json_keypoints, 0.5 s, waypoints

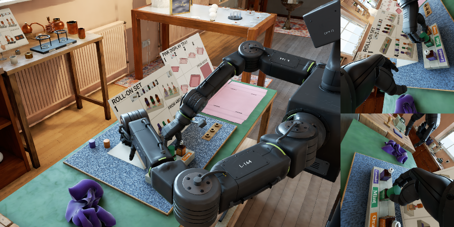R 492 162 974, 0 -1 -100, 53 85 -1, 18, tips 12 24 104, 20 54 105, 5 54 105, -8 33 51, -18 33 46. L 528 330 1051, 17 14 -98, -64 77 0, 27, tips 12 -12 104, 12 -67 105, 5 -37 62, -8 -34 55, -18 -33 50. Base. Camera -43 885 1678, 51 -68 -52, -80 -60 0
{"right": {"points": [492.8, 163.3, 1094.1, 482.5, 146.4, 974.3, 502.4, 178.2, 974.0], "thumb": [12.4, 23.7, 104.1], "index": [19.9, 53.9, 105.1], "middle": [5.1, 53.9, 105.4], "ring": [-8.4, 33.5, 50.5], "little": [-17.6, 32.7, 45.6]}, "left": {"points": [507.8, 313.1, 1167.9, 513.3, 347.7, 1050.7, 543.2, 311.4, 1050.8], "thumb": [12.3, -12.1, 104.3], "index": [12.3, -66.6, 105.1], "middle": [5.1, -36.9, 62.2], "ring": [-8.3, -34.1, 55.0], "little": [-18.0, -32.8, 49.9]}, "base": [0.0, 0.0, 0.000]}

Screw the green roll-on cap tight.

{"right": {"points": [492.5, 162.8, 1094.7, 481.2, 160.6, 974.7, 503.7, 165.2, 974.7], "thumb": [14.8, 42.5, 97.6], "index": [18.6, 44.9, 102.1], "middle": [4.9, 43.4, 101.0], "ring": [-8.4, 33.9, 48.4], "little": [-17.4, 32.7, 43.9]}, "left": {"points": [507.7, 313.0, 1168.0, 513.3, 347.5, 1050.8, 543.2, 311.3, 1051.0], "thumb": [11.9, -11.9, 104.2], "index": [12.3, -66.7, 105.1], "middle": [5.1, -37.1, 61.7], "ring": [-8.3, -34.7, 54.9], "little": [-17.8, -33.2, 50.2]}, "base": [0.0, 0.1, 0.000]}
